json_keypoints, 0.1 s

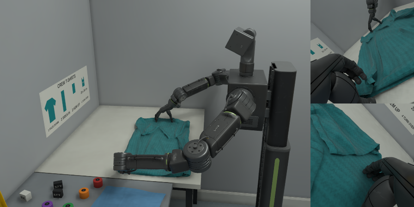R 520 -297 12, 2 0 -100, 98 18 3, 81, tips 13 -10 103, 17 89 104, 3 90 105, -11 90 102, -23 88 86. L 536 323 42, 10 -36 -93, -26 89 -37, 35, tips 13 -16 104, 18 -63 105, 3 -63 105, -10 -63 102, -23 -65 92. Base. Camera 105 1427 775, 25 -91 -34, -97 -25 -3
{"right": {"points": [517.2, -297.2, 132.1, 470.7, -305.9, 10.8, 569.6, -287.6, 13.4], "thumb": [12.9, -10.5, 102.9], "index": [17.4, 89.0, 103.7], "middle": [3.3, 89.6, 105.3], "ring": [-10.8, 89.8, 101.9], "little": [-23.4, 88.0, 85.7]}, "left": {"points": [523.3, 366.4, 152.9, 528.7, 347.5, 31.4, 542.9, 298.9, 51.8], "thumb": [12.9, -15.7, 104.4], "index": [17.7, -62.9, 105.0], "middle": [3.2, -63.0, 104.9], "ring": [-10.4, -63.3, 102.2], "little": [-23.4, -64.6, 91.9]}, "base": [0.0, 0.0, 0.000]}

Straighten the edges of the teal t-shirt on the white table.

{"right": {"points": [517.7, -297.3, 131.4, 470.7, -305.9, 10.4, 569.6, -287.7, 12.5], "thumb": [13.0, -9.9, 102.4], "index": [17.2, 88.5, 104.4], "middle": [2.6, 88.7, 104.7], "ring": [-10.7, 90.0, 101.8], "little": [-23.3, 88.2, 85.8]}, "left": {"points": [511.7, 365.3, 170.8, 517.1, 350.4, 48.8, 534.5, 302.3, 67.6], "thumb": [12.9, -15.3, 104.6], "index": [17.7, -63.1, 104.6], "middle": [3.5, -62.7, 104.6], "ring": [-10.8, -63.4, 102.6], "little": [-23.3, -63.8, 92.3]}}
